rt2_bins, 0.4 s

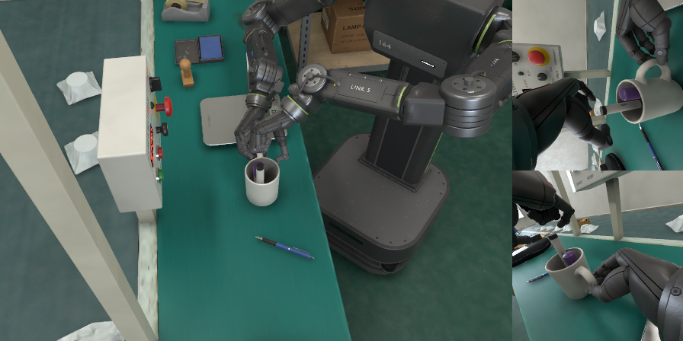R 513 -166 61, 36 74 -57, 90 -43 0, 8, tips 13 27 104, 18 47 106, 3 48 105, -11 41 103, -23 43 92. L 573 -104 148, 60 34 -73, -53 85 -3, 30, tips 13 -9 93, 13 -67 92, 6 -36 62, -8 -34 55, -18 -33 50. Camera 1110 297 1025, -47 -37 -81, -61 79 -1

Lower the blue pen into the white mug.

0 128 128 128 128 128 128 255 128 128 128 128 128 128 128 128 128 128 128 128 128 128 128 136 149 134 93 146 157 199 128 124 128 128 131 128 128 128 128 128 128 128 128 128 128
